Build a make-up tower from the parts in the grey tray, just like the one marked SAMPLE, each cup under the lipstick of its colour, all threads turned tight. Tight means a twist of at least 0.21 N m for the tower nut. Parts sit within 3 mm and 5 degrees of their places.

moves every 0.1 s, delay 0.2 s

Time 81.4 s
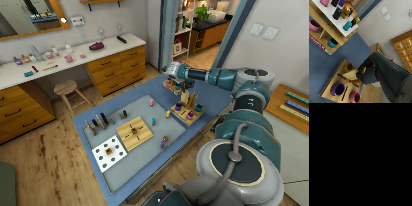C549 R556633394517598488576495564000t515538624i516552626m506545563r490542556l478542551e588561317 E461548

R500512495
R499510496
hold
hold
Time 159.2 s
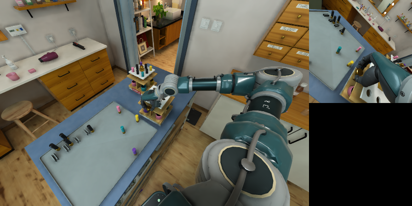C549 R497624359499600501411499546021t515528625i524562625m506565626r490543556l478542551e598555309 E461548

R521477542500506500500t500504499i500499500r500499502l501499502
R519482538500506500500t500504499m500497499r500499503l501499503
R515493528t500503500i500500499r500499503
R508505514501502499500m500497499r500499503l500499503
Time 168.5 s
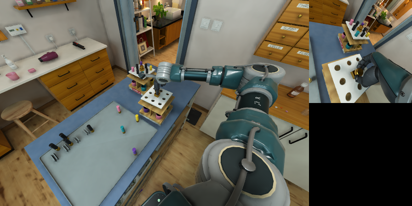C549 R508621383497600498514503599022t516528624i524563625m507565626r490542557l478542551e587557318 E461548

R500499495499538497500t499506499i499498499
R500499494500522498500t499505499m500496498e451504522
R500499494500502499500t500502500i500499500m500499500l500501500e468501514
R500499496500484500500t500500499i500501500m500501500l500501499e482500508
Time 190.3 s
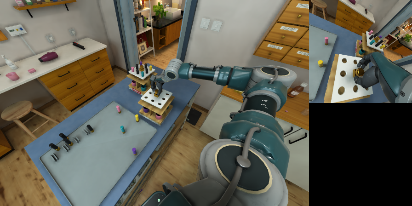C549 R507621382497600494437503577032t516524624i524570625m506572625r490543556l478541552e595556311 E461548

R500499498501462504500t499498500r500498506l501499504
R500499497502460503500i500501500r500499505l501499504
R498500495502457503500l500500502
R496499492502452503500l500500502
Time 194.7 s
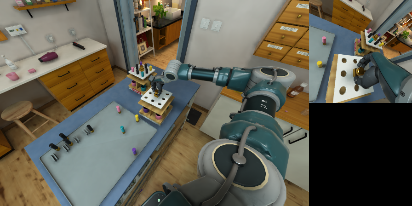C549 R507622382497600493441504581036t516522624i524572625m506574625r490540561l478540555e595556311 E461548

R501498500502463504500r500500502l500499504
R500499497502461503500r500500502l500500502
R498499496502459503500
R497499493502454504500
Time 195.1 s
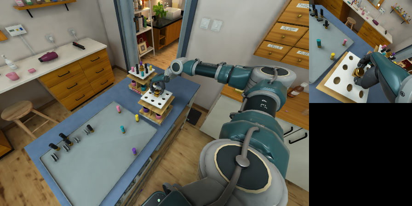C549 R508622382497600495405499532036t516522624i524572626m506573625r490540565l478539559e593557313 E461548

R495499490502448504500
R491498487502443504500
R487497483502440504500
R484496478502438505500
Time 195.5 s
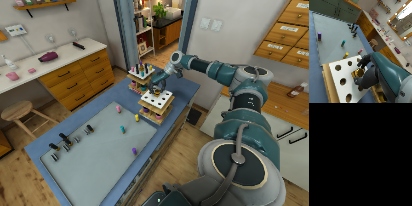C549 R508622382496600496404496473036t516522624i524572626m506573625r490540566l478539559e582562321 E461548

R481496474502435505500i500498500m500501501e400511532
R481496473502442504500t499504501i500494500m500496501e404503527
R480494473502454503500t499504500e416502519
R482494472501468502500t500504500i500495500m500494500
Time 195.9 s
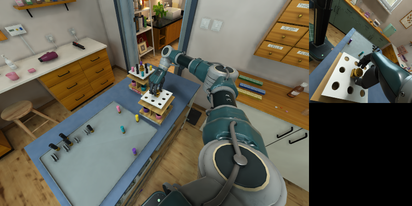C549 R507622382494600495450493413032t515523625i524568626m506571626r490540566l478539559e563564329 E461548

Rm500499499
R483497471501484501500t501509498i499495498m500496498r500500499l501500499
Rt501516496i499492497m500494497r500500497l501500497
R482497471t501511497i499495498m500496499
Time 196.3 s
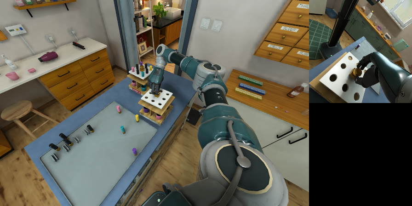C549 R508622382495600495460493409026t515525624i524565626m506567625r490540566l478539559e558564330 E461548

Rt501508498m500499500r500500497
R481497471501488502500t501510498i499494499m500498500r500500497l501501498
R480497471501495501500t502513497i499493498m500496499l501501498
R480497472500505501500r500500497l500501498
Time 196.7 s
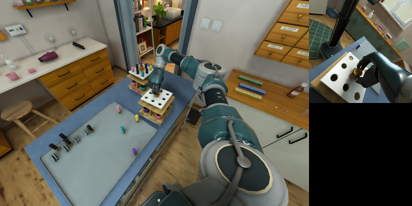C549 R508622382495600495459494409023t514527624i523565625m506565624r490540562l479540556e558564330 E461548

R483498474500522500500t502514497r500501497l500500498
R486499478499538499500t503516496i499492498m500495498l500500498
R489500481499546498500t504518495i499491498m500494498r500501497l500501498e512504495
R492501485498550498500t505519495i499491498m500493498l500501498e513500495
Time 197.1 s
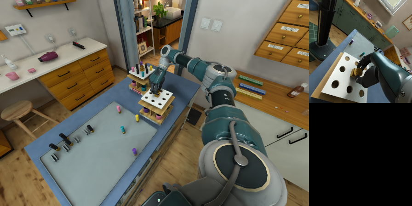C549 R508622382496600495418494443022t513527624i524564625m506565624r490541558l479540553e571564326 E461548

R495501489498552497500r500501498
R497502492498552497500t506519495r500501499l500501499
R499502494499548498500t507516496i499494498m500494498
R500502495499543498500t507514496i499495498m500495498r499502499
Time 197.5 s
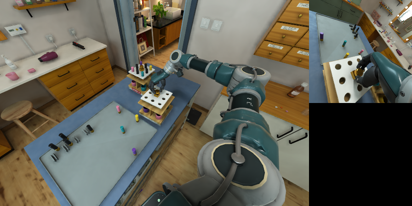C549 R508621382497600495400497506021t512528624i524562625m506565624r490542556l478541551e589559316 E461548

R501502496499540498500t507511498i499497500m500496499
R501502498499539497500t504509498i499499500
R501502497499538497500t503510498i499497500m500493498
R501502497499539497500t502508498i499497499m500495498
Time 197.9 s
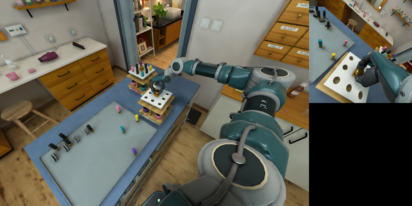C549 R507621382496600494424501565021t516529624i523563625m506567625r489543556l478542551e595556311 E461548

R502501498499540497500t502506498
R502501498499541497500t501504499i500498499m500495498e465510528
R502501498499545497500m500493498
R502501498499549496500t500508498i499495498m500491497
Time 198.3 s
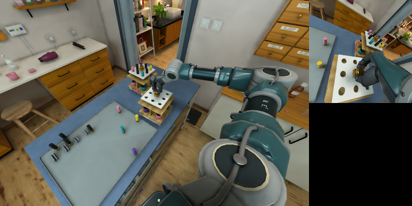C549 R507622382495600494464504593021t517530624i524563625m506568625r489543556l478542551e594557312 E461548

R502501498499542497500t501512497i499493498m500489496
R502500497499530497500t500510497i499494498m500490497e455511529
R503500496499510498500t500504499i500498500m500496499
R503500496500492499500t500499500i500501500m500501500
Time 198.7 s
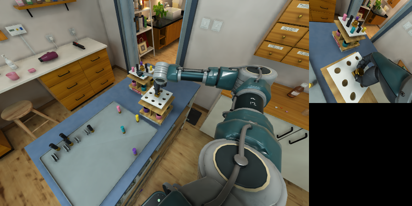C549 R508622382495600494522507597020t517530624i524563625m507568625r489543556l478542551e587559318 E461548

R503501496501472501500t500498500i500502500m500502500
R502502496501456502500t499497500i500502500m500502500
R502502497501452503500t499497500i499501500m500502500
R501501498501456503500t499495500i499502500m500504500
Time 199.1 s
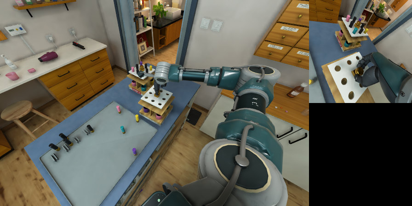C549 R508622382496600494478505597027t517528624i525569626m506571625r489543556l478542551e591557314 E461548

R500501498502459503500t499495500i499504499m500504500r500499502l500500503
R501501498502461503500m500503500r500498506l501498505
R502500499502462503500t499497501i500502500m499500500r500498504l501497506
R502499499502463503500m500498500r500498506l500498503
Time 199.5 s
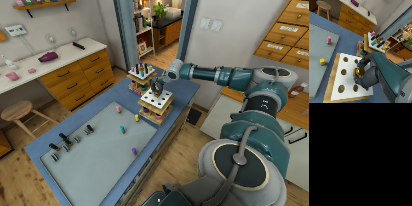C549 R507622382497600494433503574035t516523624i524572625m506575625r490542558l478542553e596556311 E461548

R501499499502462503500m500497500r500499505l500500502
R499499497502459504500l500500502
R497499494502455504500
R495499491502449504500r500500501
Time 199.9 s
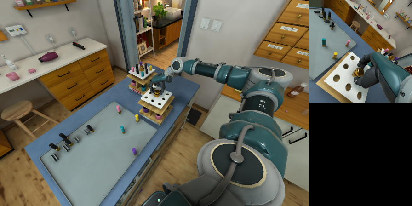C549 R508622382496600495402498521036t516521625i524572625m506572625r490540565l478540558e592558314 E461548

R491498487502443504500l501500501
R488497483502438504500e413521542
R484496479503436505500e406514539
R481495476503433505500e398507534
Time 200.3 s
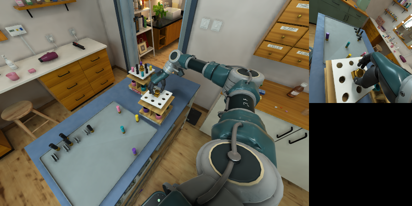C549 R508622382496600495414494449036t516521625i524572625m506572625r490540566l479539559e578564323 E461548

R481495473502437504500t499506500i500495500m500496500e399503528
R482494473502449503500m500495500
R484495472502466502500t500506500i500494500
R485497471501486501500t500502499i500499500
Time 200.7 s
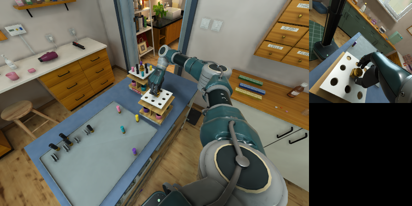C549 R508622382494600495460493409028t515525625i524568626m506568625r490540566l479539559e560563330 E461548

R483498471500505500500t501506498i500498499
R485499474499526499500t501513497i499496499m500496499r500500497l500500498
R488499478499541498500t503520494i499492497m500493497
R490500480499548498500t504520494i499492498m500493497l501500497
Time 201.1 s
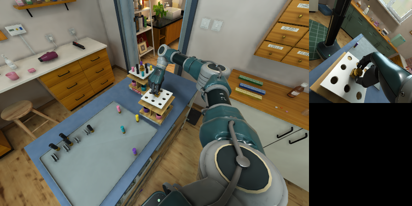C549 R509622382496600495438494421024t513527624i524566625m506567625r490540565l479540559e566564328 E461548

R492500484498551497500i499490498m500491497r500500497e515502492
R495501488498553497500i499491498l501501498e513497493
R490497483501486502500r500500497l500500498e455513521
R491497484r500500497l500500498
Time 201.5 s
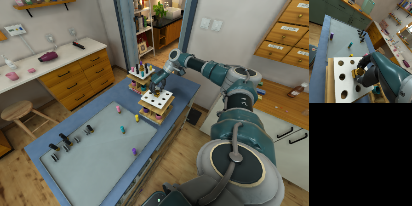C549 R508622382497600495401496487021t511529624i524564625m507566624r490540562l479540555e586561318 E461548

hold
Rt506520494m499494497r500501497l500501498
hold
hold
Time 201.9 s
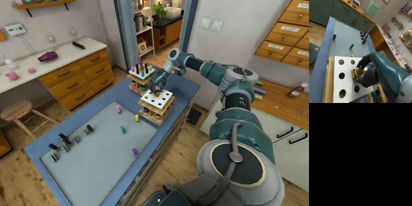C549 R509622382496600496408495462021t513529624i524565625m506566625r490540559l478540553e580563321 E461548

R491498484501495501500t505518495m500492497r500501499l500501499
hold
hold
Rt505517495i498490497r500501499l500500499
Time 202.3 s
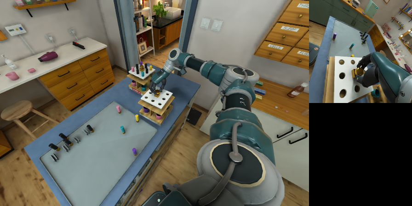C549 R509622382496600496408495462021t513530624i524566625m506567625r490541557l478541552e580563321 E461548

Rt505515496i498491498m500493498
Rt502506499i499496499m500497499
Rt500499500i501500500m500501500r500499501l500500501
Rt500499500i501501500
Rt500498500i500502500m500502500
Rt501498500i500502500m500502500
R490499485500494501500t501495500i500504500m500504500
R489499485t501495500i500504500m500504500r500499503l501499503
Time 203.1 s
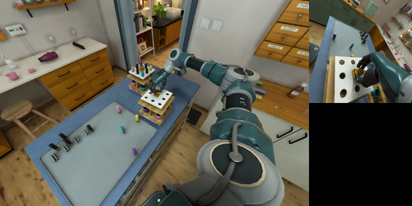C549 R509622382496600496408495462026t512528624i524568626m505570625r490541557l478542552e580563321 E461548

Rt502496500m501504500r500499506
Rm501501500l501498505
Rt501499500m501499500r500499503l500500503
Rm500498500r500500502l500500503
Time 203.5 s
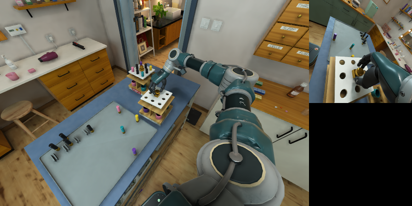C549 R509622382496600496408495461036t514522624i524572626m506574625r490540561l478540555e580563322 E461548

Rr500500502l500500502
hold
Rr500500502
Rt501499500l501500501
R489498484501489501500
R488498483501482501500l500499501
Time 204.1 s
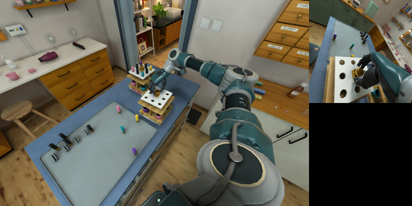C549 R509622382496600496408495461036t515522624i524572626m506572625r490540566l478540559e580563322 E461548

R487497482501478502500
R486497481501478502500t500501500i500497500m500498500
R485497480501477502500t500504500i500494500m500495500
R484496479501477502500
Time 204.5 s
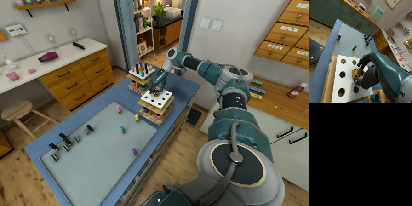C549 R509622382496600496417494445036t515521624i524572626m506572625r490540566l478539560e575564324 E461548

R484497480501488502500t500504500i500495500m500495500l501500500
R486498481501503501500t500503500
R490499483500521499500t500503500e487504505
R493500486499536498500t500501500i499498500e500501500
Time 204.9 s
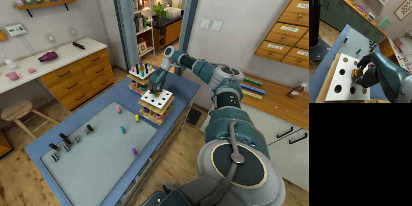C549 R509622382496600496421494439026t515525624i524566626m506567625r490540566l479539560e574565325 E461548

R495500490499545498500t501508498i499495498m500495498r500501498l500500499
R497501493499549498500t501515496i498491497m500491497r500500497l500500497
R499501496499548498500t501517495i499490497m500490496l501500497
R501500499500545498500i499493498m499490496r500500497
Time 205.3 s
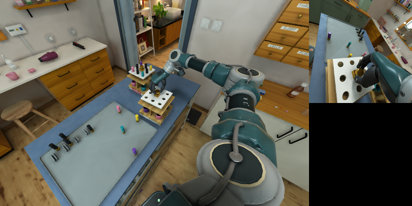C549 R508622382497600495400497491022t515528624i523563625m506567625r490540565l479539559e588560317 E461548

R502501500500543498500t503516495i499493498m499488496r500500497l501501497
R503500500500541498500
R503500499500539498500t503514496m500489496r500500497l500500498
R504501499500538498500t502512497i499494499r500500497l500500498
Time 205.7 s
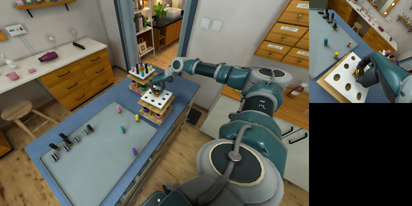C549 R508622382497600495414500551019t515530623i523561625m506566625r490540561l479539555e596557311 E461548

R504501499499539497500t501511497m500491497l500500498
R504501499499541497500t501509498i499495499m499492498r499501498l500501498
R501500496501491501500t500505499i499496499m499493498
Rr499501499l500501499
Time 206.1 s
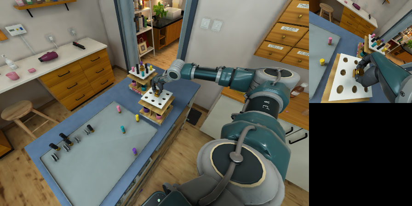C549 R508622382496600495452503588020t516530623i524562625m507567625r491540558l479540553e595557311 E461548

Rt500504499m500493498r500501499l500501499
R503501497501495500500
R502501497r500501499l500501499
Rr500501499
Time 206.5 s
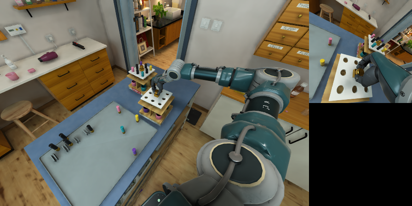C549 R507621382495600496439501580020t516530624i524563626m506567626r490541557l478541552e596556310 E461548

R500500497500500500500t499503499i500496499r500502499
hold
Rm500494498
R501500496
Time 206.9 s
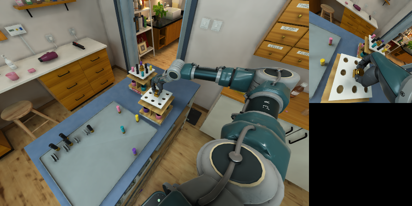C549 R507621382495600496439501580021t515529624i524562626m506567626r490543556l478542551e596556310 E461548

Rt500503499i499498499m500496498
Rt500501500i500499500m500498500
Rt500499500i500501500m500501500
Rt500498500i500502500
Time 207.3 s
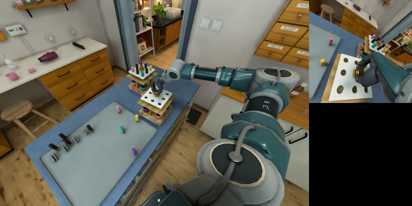C549 R507621382495600496439501580021t515529624i524562625m506567626r490543556l478542551e596556310 E461548

Rt500498500i500502500m500501500
Rt500497500i500503500m500501499
Rt500494500i500507500m500505499r500499501l500499501
Rt500495501i500508500r500499502
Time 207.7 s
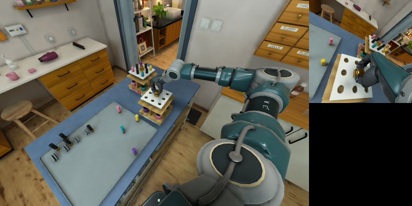C549 R507621382495600496439501579026t515527624i524564626m506570626r490543556l478542551e596557310 E461548

Rm500503500r500498506l501498505
Rm500499500r500499504l501499503
Rr500497504l501499506
Rr500499505
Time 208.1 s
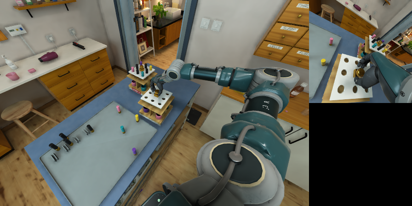C549 R507621382496600496439501579036t515522624i524572626m506574625r490541560l478540554e596557310 E461548

Rl500499504
Rl500500502
Rl500500501
R501500498501499500500r500500501
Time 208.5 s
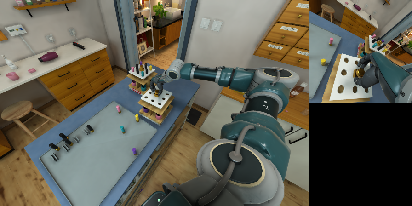C549 R507621382496600496439501579036t515522625i524572626m506572625r490540565l479539559e596557310 E461548

R502501499500492500500
R502501499500484500500
R502501499501475502500
R501500498502467502500
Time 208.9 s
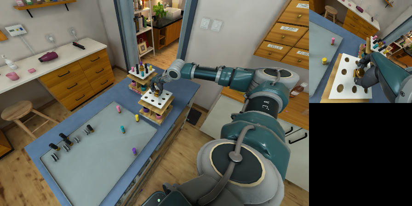C549 R507622382496600495431501572036t515522625i524572626m506572625r490540566l479539560e596557311 E461548

R501499498502463502500
R500499497501459503500
R498499494501455503500
R496499492502451504500
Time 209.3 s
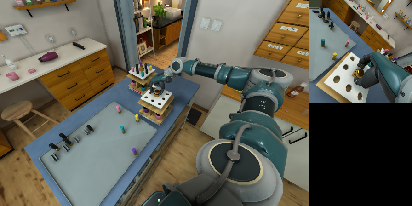C549 R507622382497600495405498530036t515522625i524572626m506572625r490540566l479539560e593559313 E461548

R493498489502448504500e431524539
R490497486503445504500e421521540
R487495483503444504500t500504500i500496500m500497500e414516538
R485495480502453503500t500501500i500494500m500495500
